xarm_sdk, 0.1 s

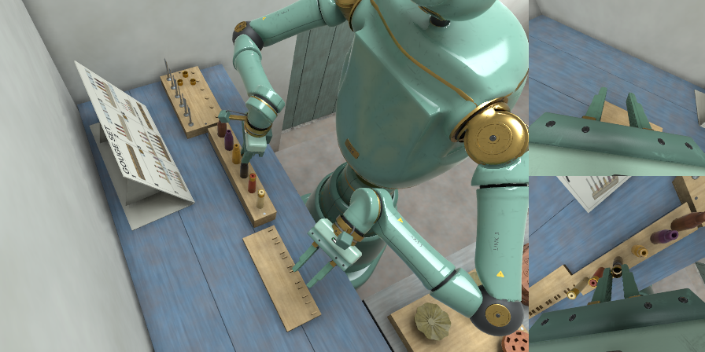R 406 -129 913, 19 -7 -98, -35 -94 0, 18. L 438 246 964, 78 19 -60, 25 -97 1, 36. Base. Camera 688 425 1814, -28 -45 -85, -89 45 6
right.set_servo_cartesian([405.8, -129.0, 912.6, -179.7, -11.8, -20.3])
right.set_gripper_position(139)
left.set_servo_cartesian([438.4, 246.4, 964.5, 179.2, -53.2, 14.8])
left.set_gripper_position(277)
base.move(0.0, 0.0, 0.0)

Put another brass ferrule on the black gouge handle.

right.set_servo_cartesian([406.0, -129.0, 906.4, -179.6, -11.8, -20.4])
right.set_gripper_position(3)
left.set_servo_cartesian([438.2, 246.3, 964.5, 179.2, -53.2, 14.8])
base.move(0.1, 0.1, 0.0)
